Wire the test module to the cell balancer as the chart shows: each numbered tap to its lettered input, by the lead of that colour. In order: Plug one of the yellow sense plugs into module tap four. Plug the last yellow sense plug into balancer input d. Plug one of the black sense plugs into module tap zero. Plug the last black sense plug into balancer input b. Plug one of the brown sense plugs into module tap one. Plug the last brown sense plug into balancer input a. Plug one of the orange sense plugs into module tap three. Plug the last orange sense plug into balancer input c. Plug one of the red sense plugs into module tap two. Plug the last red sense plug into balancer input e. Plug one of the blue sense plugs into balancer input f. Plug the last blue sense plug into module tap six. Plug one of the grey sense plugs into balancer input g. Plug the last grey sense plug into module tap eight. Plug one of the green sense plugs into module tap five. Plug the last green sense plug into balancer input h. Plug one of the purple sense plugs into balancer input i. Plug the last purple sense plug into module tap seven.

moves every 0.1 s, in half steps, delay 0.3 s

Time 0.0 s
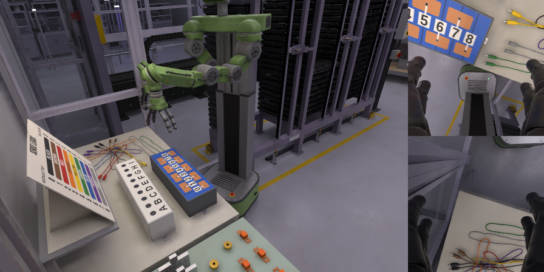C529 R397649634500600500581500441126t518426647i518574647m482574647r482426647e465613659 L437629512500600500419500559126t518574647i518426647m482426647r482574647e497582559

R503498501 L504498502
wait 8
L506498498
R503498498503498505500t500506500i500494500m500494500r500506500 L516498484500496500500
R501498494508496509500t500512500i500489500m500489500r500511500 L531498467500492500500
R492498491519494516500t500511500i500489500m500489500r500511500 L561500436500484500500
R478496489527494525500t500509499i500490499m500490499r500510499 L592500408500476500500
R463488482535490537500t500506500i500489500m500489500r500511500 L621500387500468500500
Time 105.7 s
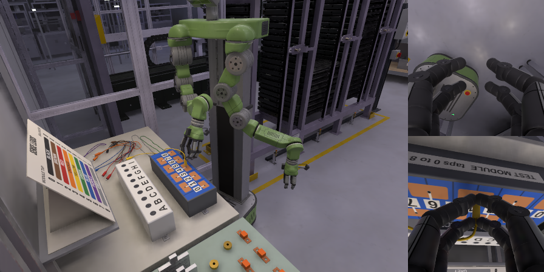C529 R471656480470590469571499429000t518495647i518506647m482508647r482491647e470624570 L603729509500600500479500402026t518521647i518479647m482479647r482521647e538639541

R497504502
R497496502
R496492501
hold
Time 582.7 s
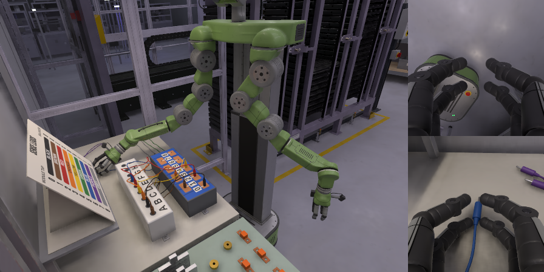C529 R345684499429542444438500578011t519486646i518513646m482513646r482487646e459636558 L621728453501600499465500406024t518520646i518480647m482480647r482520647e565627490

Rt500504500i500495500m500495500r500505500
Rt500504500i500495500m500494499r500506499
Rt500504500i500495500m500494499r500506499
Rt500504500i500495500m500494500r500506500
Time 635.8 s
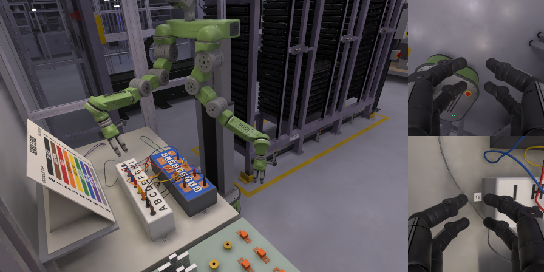C529 R385657501526596495555481418019t519482646i518518646m482518646r482483646e403599573 L565728522501600500466500406024t518520646i518480647m482480647r482520647e508628559

R569522576525528463500
R559532571530534455500
R551538567530534452500e489512530
R542538561525534451500e487530533
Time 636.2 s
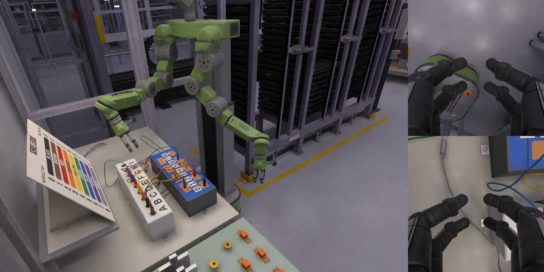C529 R400659515540592501540483410019t519482646i518518646m482518646r482483646e409604584 L565728522501600499466500406024t518520646i518480647m482480647r482520647e508628559

R538540559521534449500e487542538
R530540554516534450500e487540538
R525542551513532452500e489542537
R516540540509528457500e488544532 Le500498500
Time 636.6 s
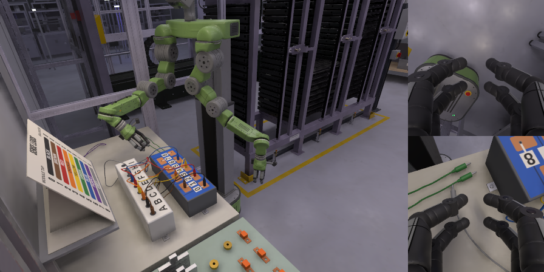C529 R410666527569573502512491401019t519482646i518518646m482518646r482483646e407609591 L564728522501600500466500406024t518520646i518480647m482480647r482520647e508628559

R509536530508524463500e487536524
R501526519505516475500
R498516511501510484500
R497508507
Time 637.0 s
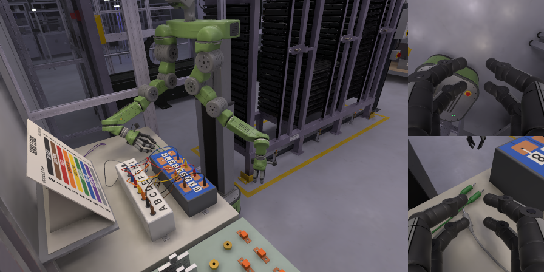C529 R414674535587549490490498401019t519482646i518518646m482518646r482483646e405617598 L565728522501600499466500406024t518520646i518480647m482480647r482520647e508628559

hold
Re502510499
R501498502
hold
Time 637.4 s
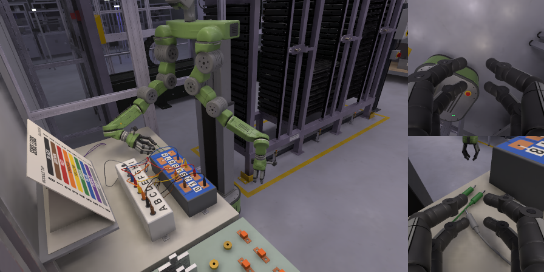C529 R414676536590542487486500401019t519482646i518518646m482518646r482483646e403619599 L564728522501600499466500406024t518520646i518480647m482480647r482520647e508628559

R501500502500500500500e497488495 Le503488498
R500510500e493494490 Le505486497
R502520499500498500500
R503530501
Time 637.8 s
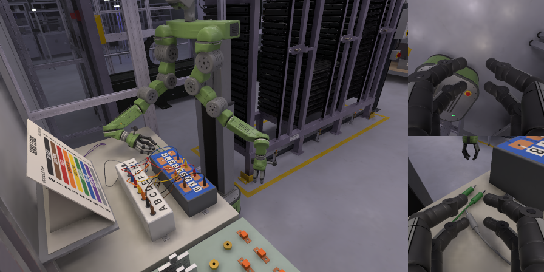C529 R414676536590543487486500401019t519482646i518518646m482518646r482483646e403619599 L564728522501600500466500406024t518520646i518480647m482480647r482520647e508627559

R502532499500498500500
R500528500
R500518500
hold
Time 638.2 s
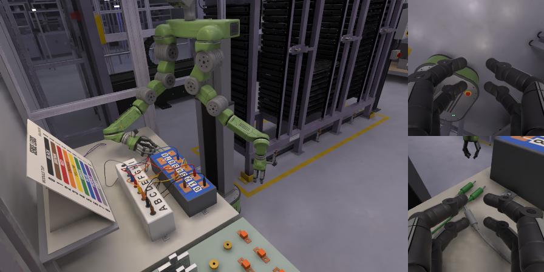C529 R414681536590542488487500401019t519482646i518518646m482518646r482483646e402619597 L564728522501600500466500406024t518520646i518480647m482480647r482520647e509626558

hold
R501502504
Rt500502500i500498500m500498500r500502500
Rt500504500i500496500m500496500r500504500
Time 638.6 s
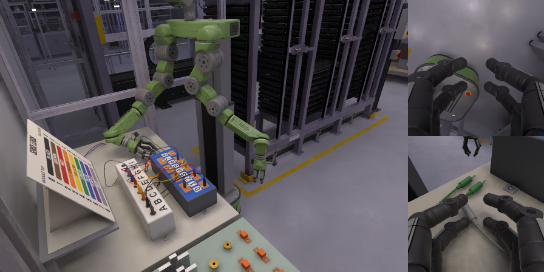C529 R414684535590542488487500401019t519482646i518518646m482518646r482483646e401621595 L564728522501600499466500406024t518520646i518480647m482480647r482520647e509626558

Rt500504500i500496500
Rt500504500i500496500m500495500r500505500
Rt500504500i500496500m500495500r500506500
Rt500504500i500496500m500495500
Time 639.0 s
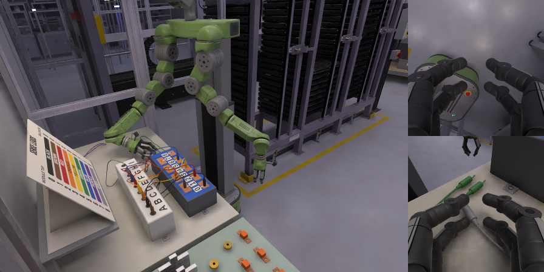C529 R414684535590542488487500401014t519485646i518515646m482517647r482483647e401621595 L564728522501600499466500406024t518520646i518480647m482480647r482520647e509626558

Rt500504500i500495500m500495500r500507499
Rt500504500i500495500m500494500r500507499
Rt500504500i500495500m500500499r500503499
Rt500504500i500495500m500501499
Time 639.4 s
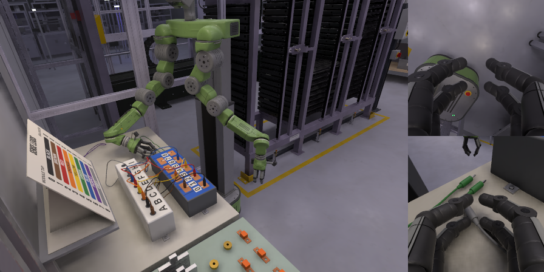C529 R414684536590542488487500401005t519490646i518511646m482512647r482485648e401621595 L564728522501600499466500406024t518520646i518480647m482480647r482520647e509626558

Rt500502499i500496498m500494498r500508497
Rt500506497i500490495m500487496r500514495
Rt500503498i500495497m500492498r500509497
Rt500504498i500494497m500493498r500509497
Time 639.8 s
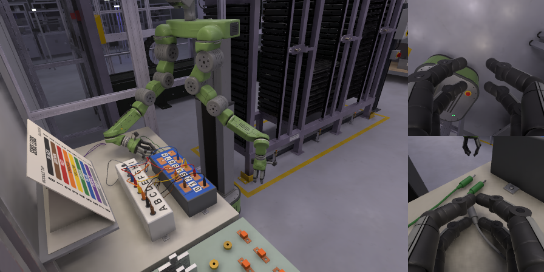C529 R414684536590542488487500401000t519494647i518507647m482510646r482486647e401621595 L564728522501600499466500406024t518520646i518480647m482480647r482520647e509626558

Rt500507497i500490496m500490496r500514495
Ri500489495m500489495r500515495
Rr500515494
R503502501t500502498i500495497m500495497r500510496
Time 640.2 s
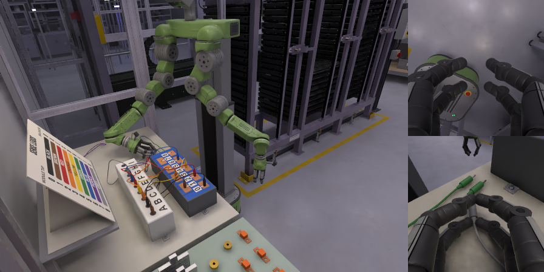C529 R414684536590542488487500401000t519494646i518506646m482506646r482487647e401621595 L564728522501600499466500406024t518520646i518480647m482480647r482520647e509626558

Rt500503501i500497501m500502501r500501500
R504502502i500496501m500501501
R504502502t500504500m500501500
Ri500495498m500497499r500504499
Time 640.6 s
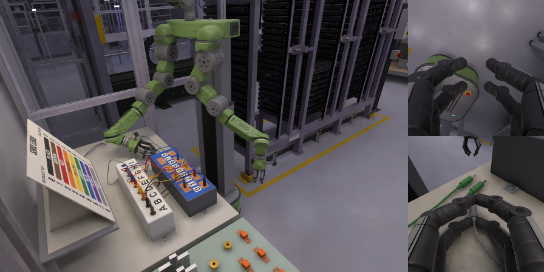C529 R414684536590542488487500401000t519494646i518506646m482506646r482488647e401621595 L564728522501600499466500406024t518520646i518480647m482480647r482520647e509626558

Rt500508496i500489495m500492497r500509497
Rt500511494i500485492m500487494r500514494
Rt500512494i500483491m500485493r500516493
Rm500486494r500516494
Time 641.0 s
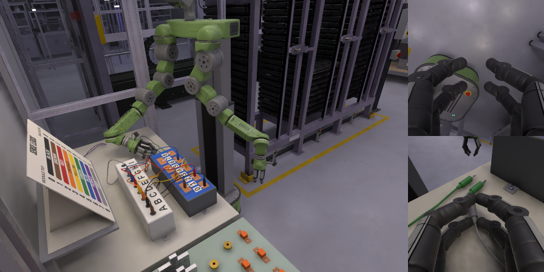C529 R414684536590542488487500401000t519494648i518506648m482507646r482488647e401621595 L564728522501600499466500406024t518520646i518480647m482480647r482520647e509626558

Rm500487494
hold
R503496501
R504486499501500504500
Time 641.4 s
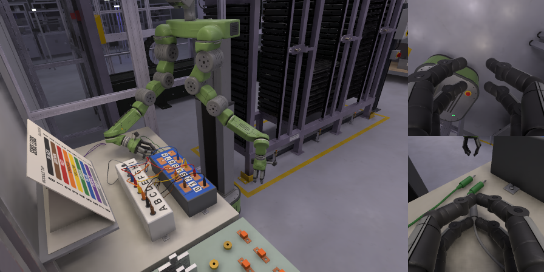C529 R414684536590542488487500401000t519495647i518506648m482505646r482488647e401621595 L564728522501600499466500406024t518520646i518480647m482480647r482520647e509626558

R505472497501496512500
R508464497502486520500
R511460498500474529500
R512460496501466536500
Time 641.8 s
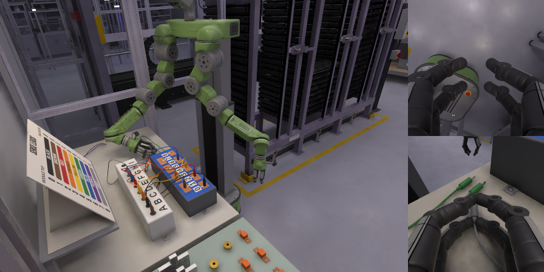C529 R415682535589544489487501401000t519495647i518506648m482506646r482489647e402620596 L564728522501600500466500406024t518520646i518480647m482480647r482520647e509626558

R514462495498460540500
R514462495495456542500
R513464498492454542500
R511464502488454540500
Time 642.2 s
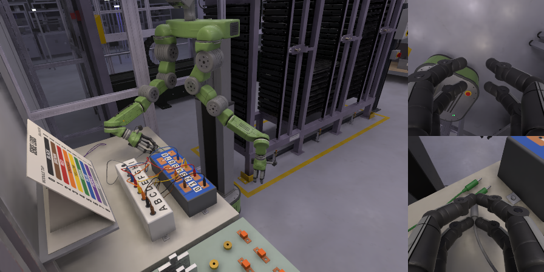C529 R417674534575566508510500401000t519495647i518506648m482506646r482489647e409614594 L564728522501600500466500406024t518520646i518480647m482480647r482520647e509626558

R511466502485452537500e542476500
R511468502482450537500e545478508 Le498504501
R513466498478450535500e543484514
R515468497477450533500e542490522
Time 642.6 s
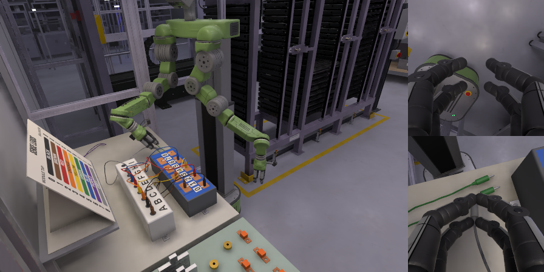C529 R418668534551584521538500407000t519495647i518506648m482506646r482489647e415610592 L564728522501600500466500406024t518520646i518480647m482480647r482520647e509626558

R518468490474448530500e540498526
R521470488472446527500e537512528
R524470486470446523500
R526468482468446520500
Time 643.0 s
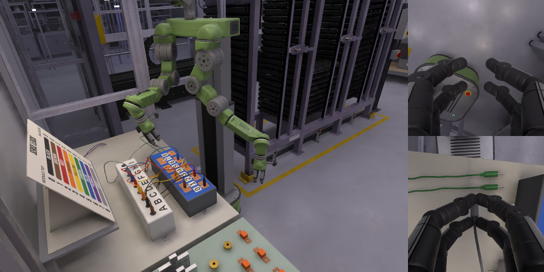C529 R420662533520596519568500427000t519495647i518506648m482506646r482489647e424606596 L565728522501600500466500406024t518520646i518480647m482480647r482520647e509626558

R530468477467444516500
R535470473466444511500
R539470468466444507500
R548470460465442505500
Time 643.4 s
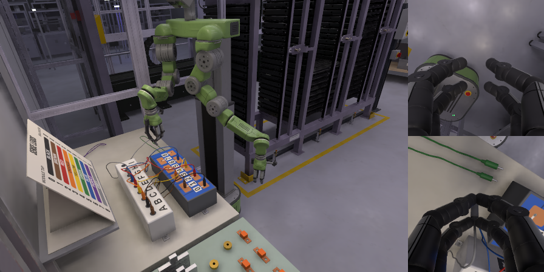C529 R425656529500600500591500459000t519495647i518506648m482506646r482489647e431611602 L564728522501600499466500406024t518520646i518480647m482480647r482520647e508627559

R556474459467446501500
R563484464467456498500
R553492475473468497500
R535498491481480496500
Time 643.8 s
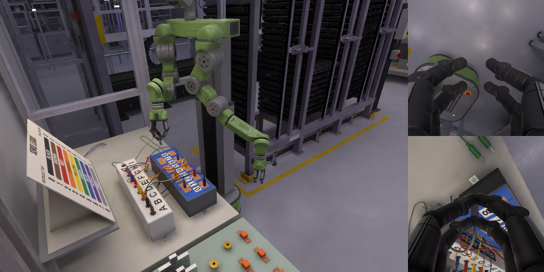C529 R435649519501596473600500504000t519495647i518506648m482506646r482489647e435620606 L565728522501600500466500406024t518520646i518480647m482480647r482520647e508627559

R514500500488490496500
R504502502493496497500
hold
hold
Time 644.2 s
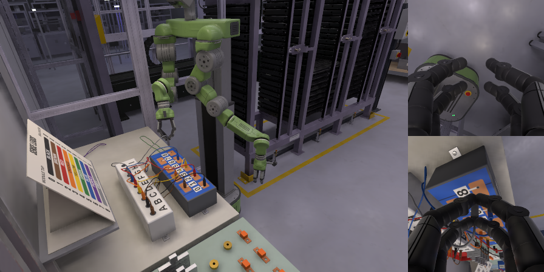C529 R443648515508592461598500520000t519495647i518506648m482506646r482489647e436624609 L565728522501600500466500406024t518520646i518480647m482480647r482520647e508627559

hold
hold
R502508503
R502518503
R504528502497498499500
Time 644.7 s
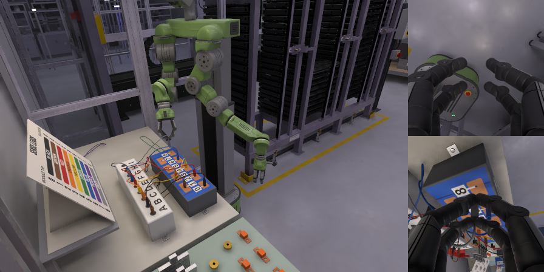C529 R444648515509591459598500521000t519495647i518506648m482506646r482489647e436625610 L565728522501600500466500406024t518520646i518480647m482480647r482520647e508627559

R504528502
R501522502
R499514503
R499512503
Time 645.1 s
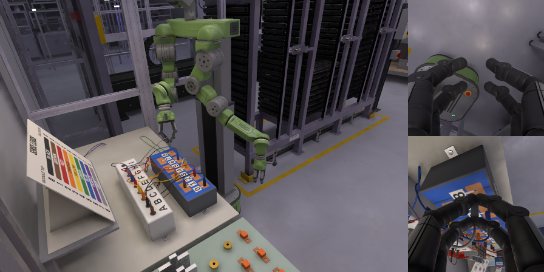C529 R444653515509590458598500522000t519495647i518506648m482506646r482489647e436627612 L565728522501600499466500406024t518520646i518480647m482480647r482520647e508627559

R499512503
R499512503
R499512503
R499512503
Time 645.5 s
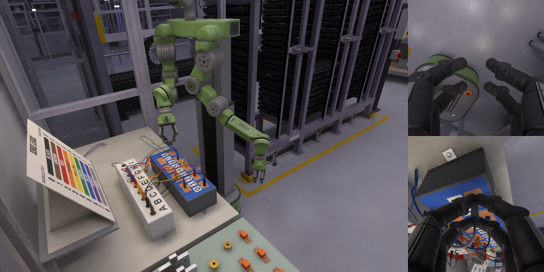C529 R445656515509590458598500522000t519495647i518506648m482506646r482489647e436628612 L565728522501600500466500406024t518520646i518480647m482480647r482520647e508627559

hold
hold
hold
R499510503t500515492i500478488m500481490r500521490
